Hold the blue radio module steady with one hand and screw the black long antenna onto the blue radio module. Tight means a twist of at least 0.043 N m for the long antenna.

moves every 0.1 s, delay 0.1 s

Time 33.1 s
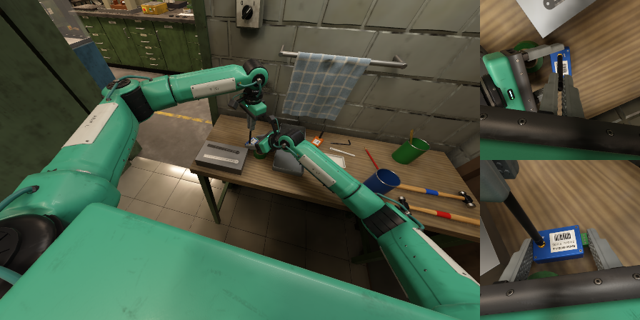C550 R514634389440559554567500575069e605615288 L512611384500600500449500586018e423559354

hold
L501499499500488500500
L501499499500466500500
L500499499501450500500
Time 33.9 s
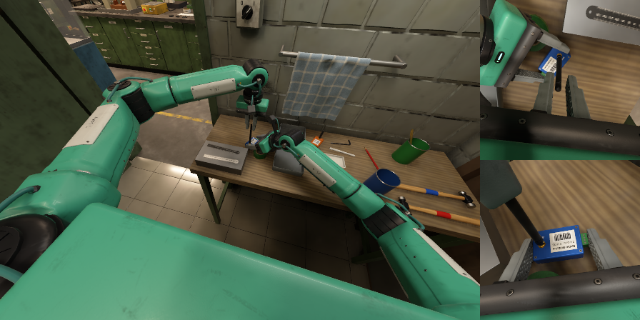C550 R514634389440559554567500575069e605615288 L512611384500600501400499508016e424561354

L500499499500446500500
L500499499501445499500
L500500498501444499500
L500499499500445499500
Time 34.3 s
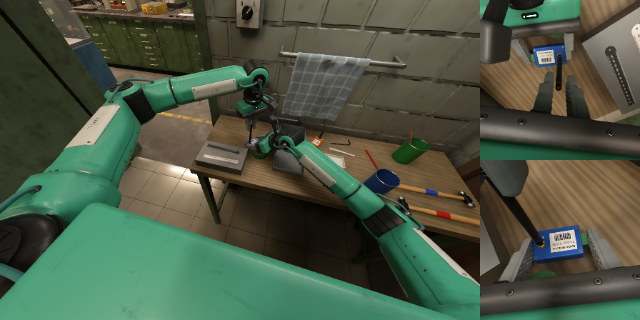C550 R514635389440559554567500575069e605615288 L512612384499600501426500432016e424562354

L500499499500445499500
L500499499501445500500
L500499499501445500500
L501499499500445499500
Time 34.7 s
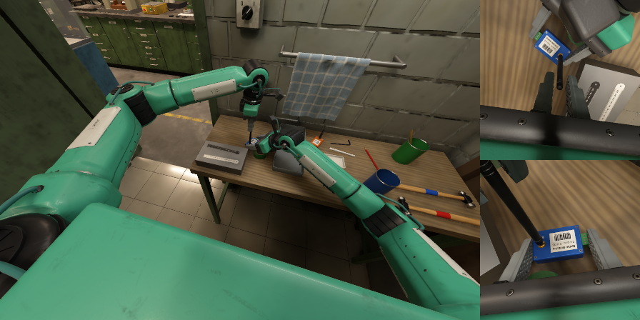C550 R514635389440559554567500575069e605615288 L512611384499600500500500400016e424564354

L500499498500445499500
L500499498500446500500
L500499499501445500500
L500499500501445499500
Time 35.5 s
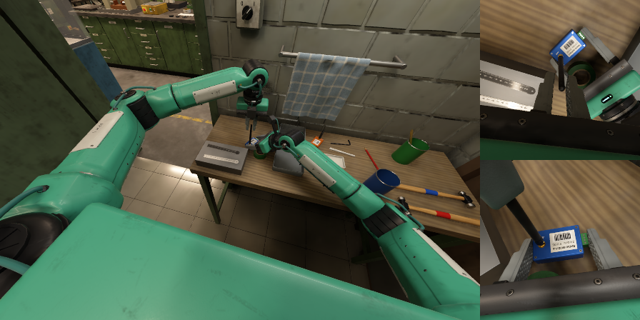C550 R514635389440559554567500575069e605615288 L512612383499600499600501508016e425568354

L500499500501445499500
L500499499500445500500
L500499499500445500500
L500499499500445500500
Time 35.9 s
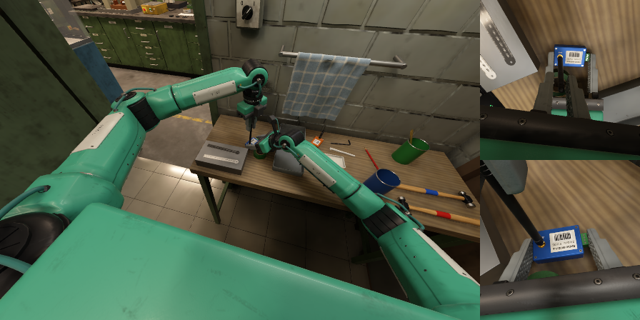C550 R514635389440559554567500575069e605615288 L512611383500600500569500572016e425568354

L500499499501445499500
L500499499501457499500
L500499499500479500500
hold
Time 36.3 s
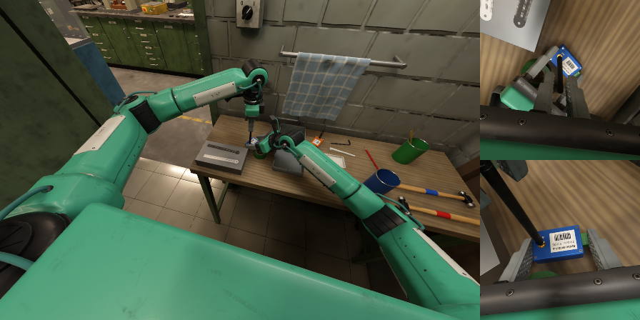C550 R514635389440559554567500575069e605615288 L512611384500600501497499600016e425571353

hold
hold
L500499499500500500484
hold
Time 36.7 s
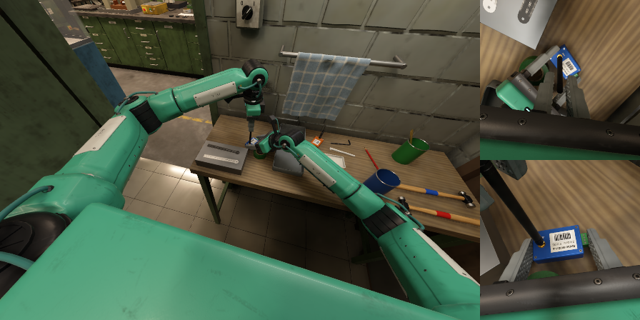C550 R514635389440559554567500575069e605615288 L512611384500600500496500600007e425571353

hold
hold
L500499499500513500500
L500499499500535500500
L500499499500549500500
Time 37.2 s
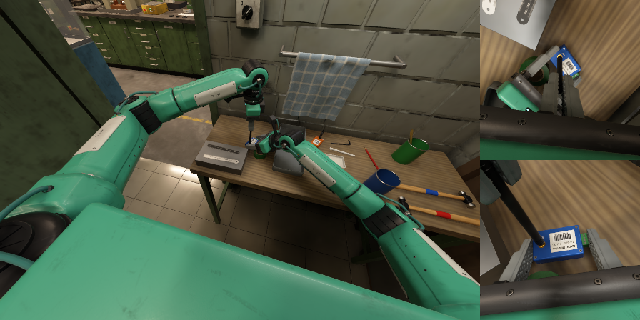C550 R514635389440559554567500575069e605615288 L512611384500600500511500599006e425570353

L500499498500553501500
L500499498500554501500
L500499498500555500500
L500499499500556500500
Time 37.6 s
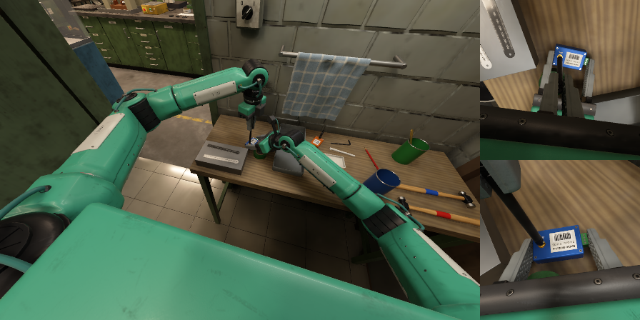C550 R513635389439558554566500575069e605615288 L512612384500600500579501561006e425568354

L500499499500555501500
L500499498500555501500
L500499498500554500500
L499499498500555500500
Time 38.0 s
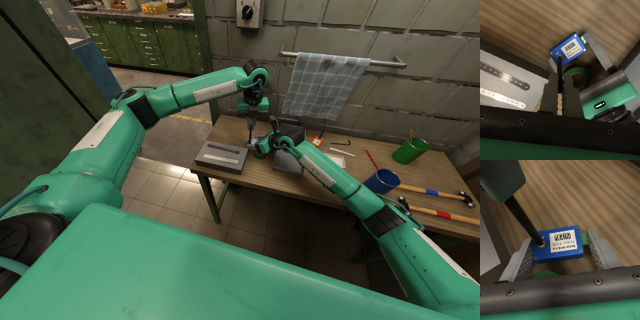C550 R513635389440558554566499575069e605615288 L512612384499600499599501483006e425566354

L499499499500555501500
L499499499500555501500
L499499499500555501500
L499499499500554500500
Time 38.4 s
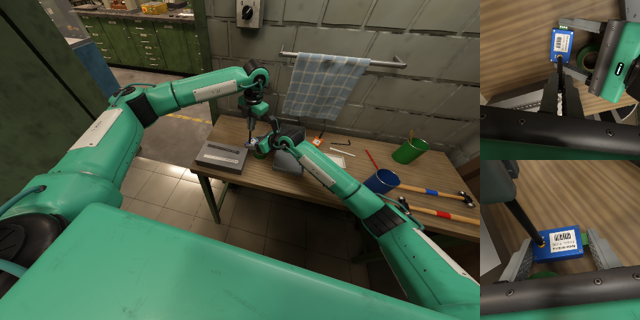C550 R513635389440559554566499575069e605615288 L512612384499600500554500416006e425564354

L499499499500554500500
L499499499500555501500
L499499499500555501500
L499499499500555501500
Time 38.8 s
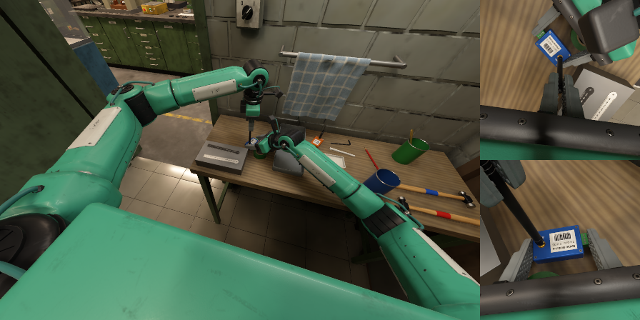C550 R513635389440559554567499575069e605615288 L512612383499600500474500403006e424563354

L499499499500554501500
L499499499501555501500
L499499500501555501500
L500499500500555501500
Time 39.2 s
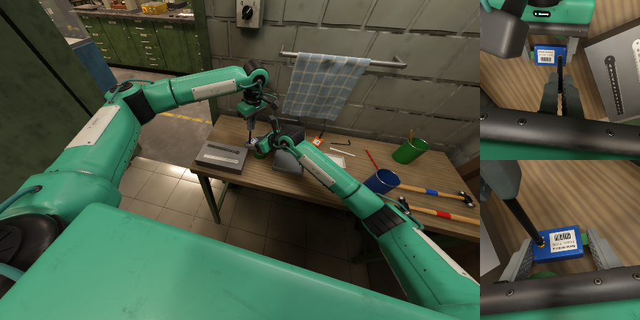C550 R513635390440559554567500575069e605615288 L512612383500600500412500453006e424561354

L500499500500555501500
L500499499501555501500
L500499499501555501500
L500499499500554501500
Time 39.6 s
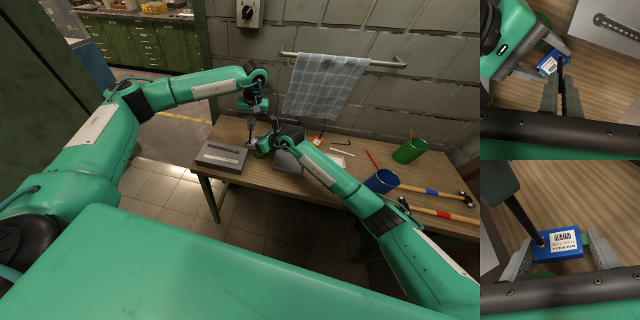C550 R514635390440559554567500574069e605615288 L512612383500600501406500533006e423560354

L500499500500555501500
L500499499500543500500
L500499499501520500500
L500499499501505500500
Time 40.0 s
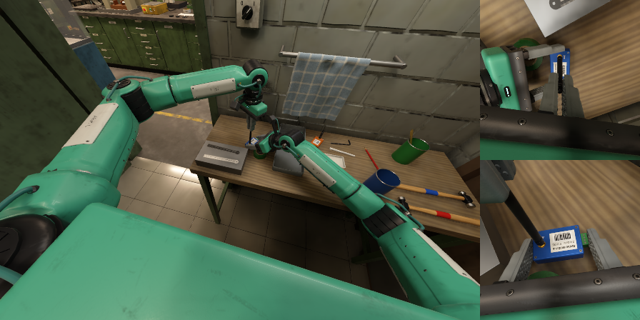C550 R514635390439558554567500575069e605615288 L512612384500600500445500584006e423560354

hold
hold
hold
L500499499500500500514
L500499499500500500510
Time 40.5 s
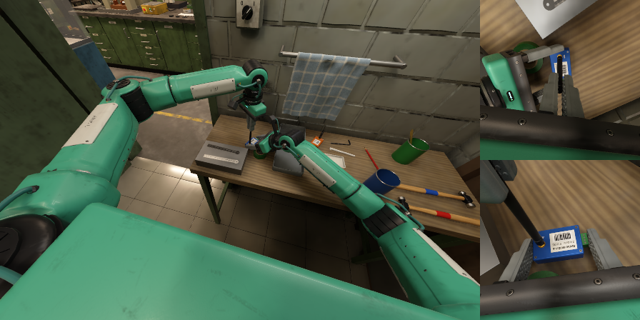C550 R514635389440559554567500575069e605615288 L512612383500600500449500586008e423560354

hold
hold
L500499499501496500500
L500499499501477500500
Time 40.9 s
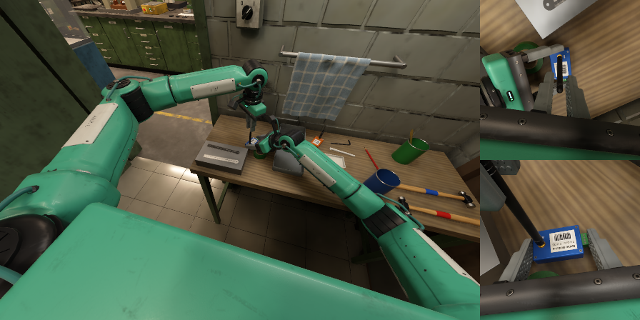C550 R514635389440559554567500575069e605615288 L512612383500600500449500586016e423560354

L500499499500457500500
L500499499500447499500
L500499499500445499500
L500499499500445500500
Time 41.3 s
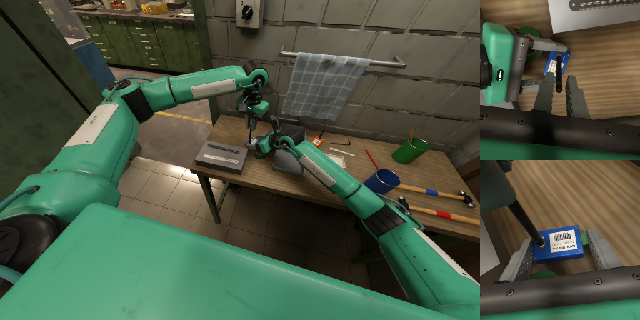C550 R513635389440559554567500575069e605615288 L512612384500600501408500538016e423561354

L501499499500445500500
L501499498501446499500
L500499498501446499500e500499500
L499499499500445499500
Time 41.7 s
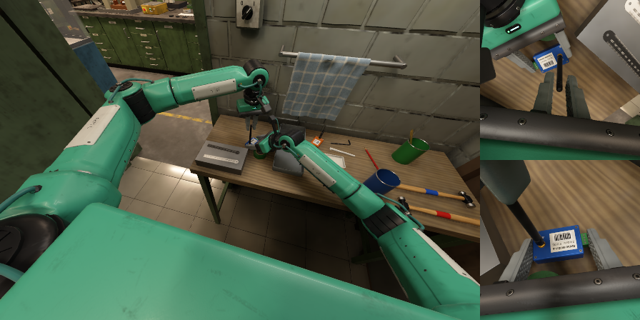C550 R513635389440559554567500575069e605615288 L512612384499600501405499468016e424562354

L500499499500445499500
L500500499500444500500
L500499499500445500500
L500499499501446499500
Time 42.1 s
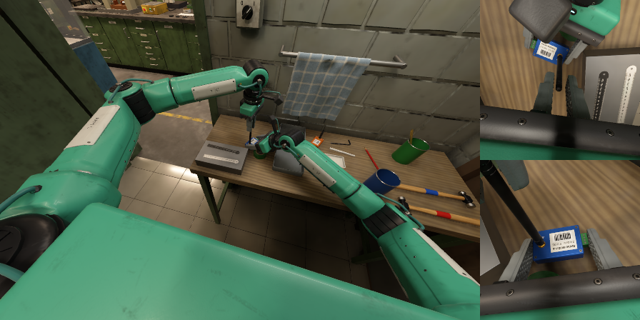C550 R514634389440559554567500575069e605615288 L512612384499600500460500408016e424562354

L500499499501445499500
L500499499500445500500
L500499498500446500500
L501499498501445500500
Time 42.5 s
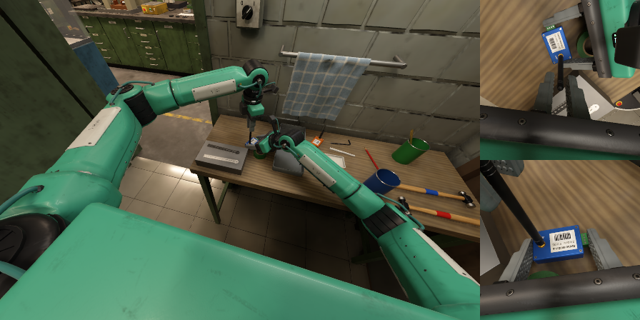C550 R514634389440559554567500575069e605615288 L512612384499600499550500413016e424564354

L500499499501445499500
L500499499500445499500
L500499499500445500500
L500499499501445500500
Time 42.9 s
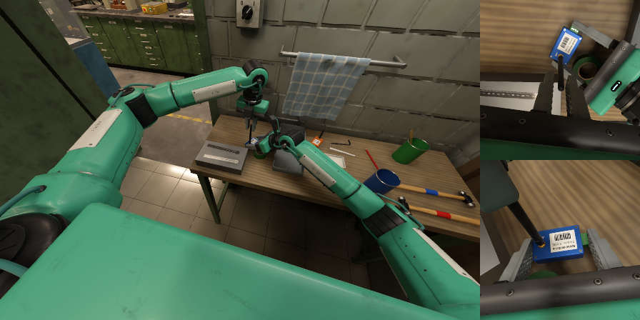C550 R514634389440559554567500575069e605615288 L512612383500600499597500478016e425566354

L500499499501445500500
L500499499500446499500
L500499499500445499500
L500499499500445500500
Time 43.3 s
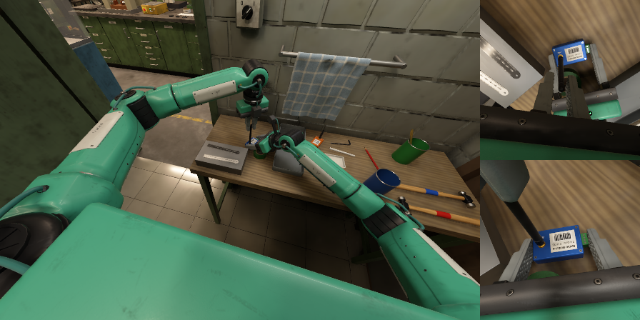C550 R514634389440559554567500575069e605615288 L512612384500600500583500556016e424568354

L500499499500445500500
L500499499501445500500
L500499499501449500500
L500499498500469499500
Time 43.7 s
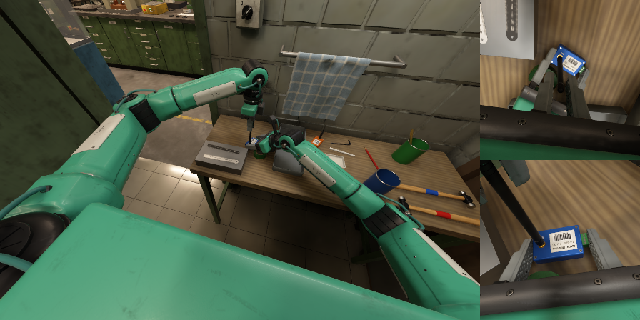C550 R514634389440559554567500575069e605615288 L512612384500600500515500599016e425570353

L500499499500488500500
L500499499
hold
L500499499500501500484
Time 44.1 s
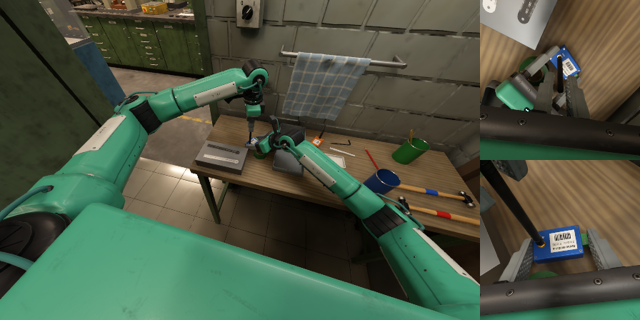C550 R514634389440559554567500575069e605615288 L512612384500600500496500600016e425571353

L500499499
hold
hold
L500499499500503500500
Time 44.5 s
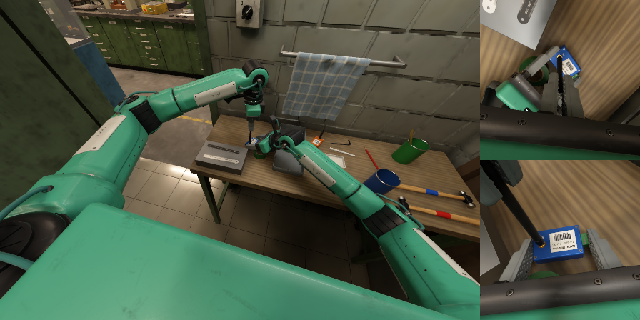C550 R514634389440559554567500575069e605615288 L512612384500600500496500600006e425571353

L500499499500523500500
L500499499500544500500
L500499498500553500500
L500499498500554500500
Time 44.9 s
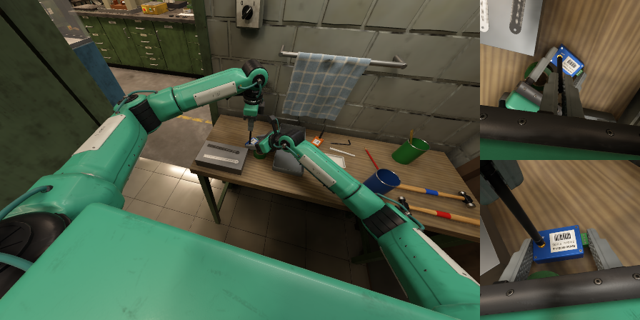C550 R513634389440559554567500575069e605615288 L512612384500600500539500592006e425569354

L500499498500554501500
L500499498500555501500
L500499499500556501500
L500499499500555501500
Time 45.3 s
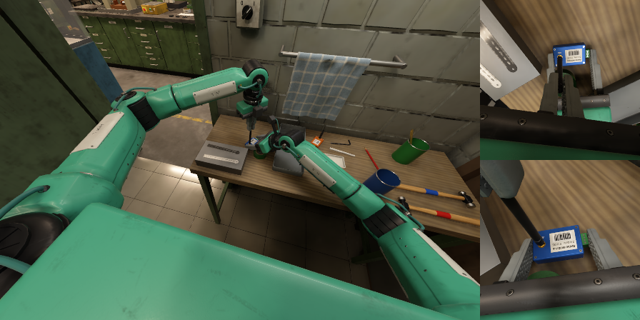C550 R513634389439558554566500575069e605615288 L512612384500600500594500534006e425567354

L500499498500555501500
L500499498500555501500
L499499498499555501500
L499499499499555501500
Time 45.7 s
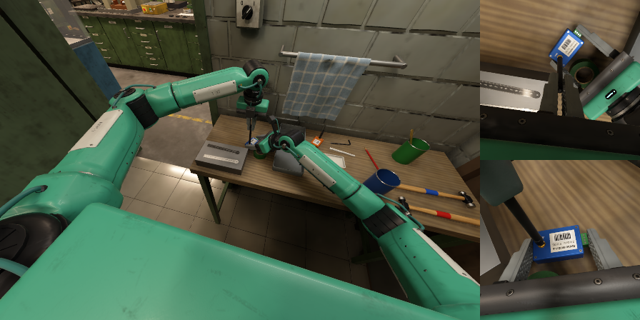C550 R513634389439558554566499575069e605615288 L512612384499600500588501453006e424565354

L499499499500554501500
L499499499500555501500
L499499499500555501500
L499499499500555501500
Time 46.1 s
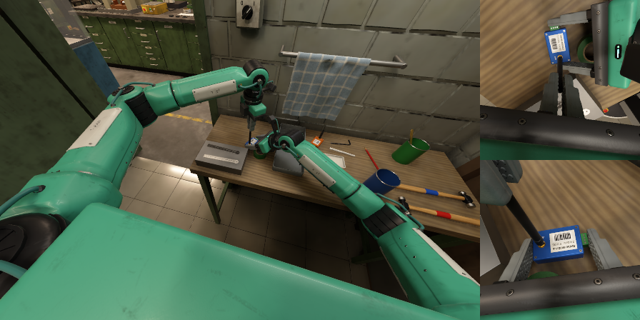C550 R513634389440559554567499575069e605615288 L512612384499600500526500404006e424563354

L499499499500555501500
L499499499500555501500
L499499499501555501500
L499499499501555501500
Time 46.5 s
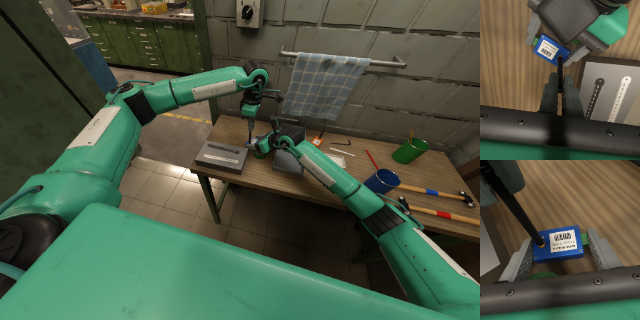C550 R513635389440559554567500575069e605615288 L512612383500600500446500416006e424562354

L499499499500555501500
L500499500500555501500
L500499500501555501500
L500499499501554501500
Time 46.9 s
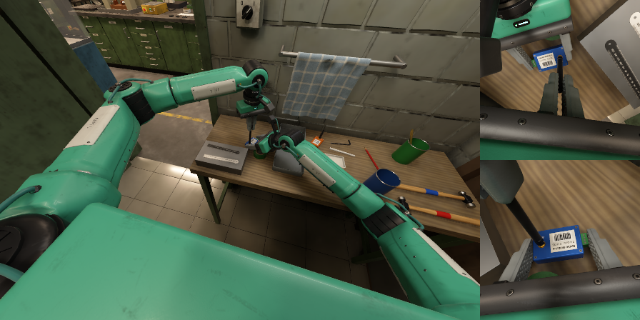C550 R513635390440559554567500574069e605615288 L512612384500600500402500483006e424561354

L500499499501554501500
L500499499501556501500
L500499499500556501500
L500499499500551501500
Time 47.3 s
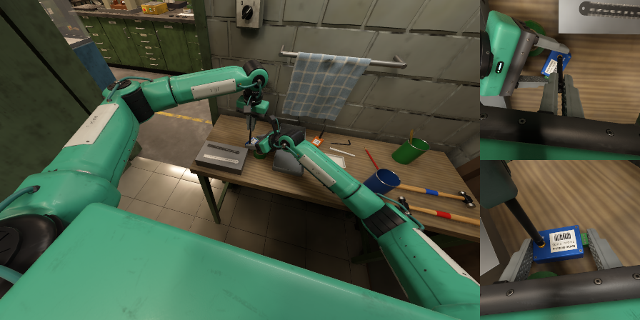C550 R514635390440559554567500575069e605615288 L512612383500600500421500561006e423560354

L500499499500531500500
L500499499501512500500
hold
hold
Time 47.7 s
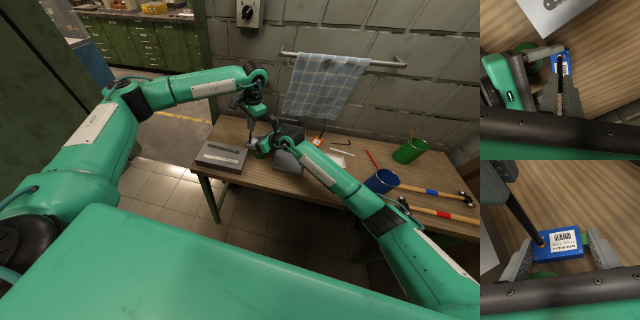C550 R514634389440558554567500575069e605615288 L512612383500600500450500586006e423559354

L500499499500499500514
L500499499500499500510
hold
hold
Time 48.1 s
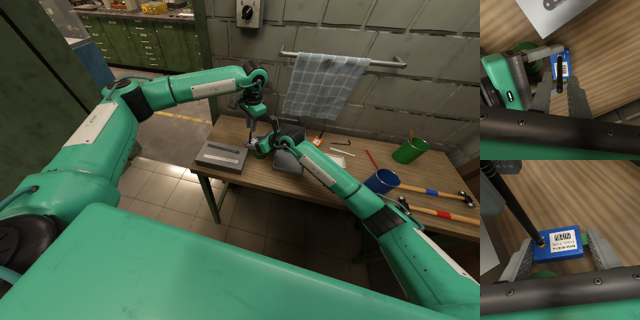C550 R514634389440559554567500575069e605615288 L512612383500600500449500586016e423560354

L500499499500497500500
L500499499501477500500
L500499499501456500500
L500499499500447499500
